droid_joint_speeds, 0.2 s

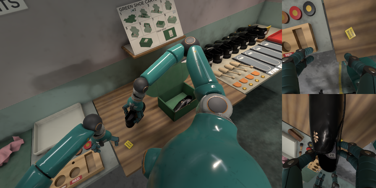R joints 112 78 -96 131 89 -53 -109, 415 -140 186, 25 28 -93, -95 -9 -29, 45, tips 0 -30 145, 12 33 147, -12 31 146. L joints 99 47 -75 112 -91 86 -45, 422 55 162, 10 0 -100, -65 -76 -6, 74, tips 0 46 146, 12 -45 146, -12 -45 146. Torso joints 466. Base. Camera 18 152 824, 50 -51 -70, -80 -59 -14

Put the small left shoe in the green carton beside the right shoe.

[0.00, -0.01, 0.00, -0.01, 0.00, 0.00, 0.00, 0.76, 0.000, 0.000, 0.000, 0.000, 0.000, 0.000, 0.000, 0.000, 0.000, 0.00, 0.00, 0.00, -0.01, 0.00, 0.00, -0.01, 0.41, 0.000, 0.000, 0.000, 0.000, 0.000, 0.000, 0.000, 0.000, 0.000, 0.000, -0.142, -0.028, -0.59]
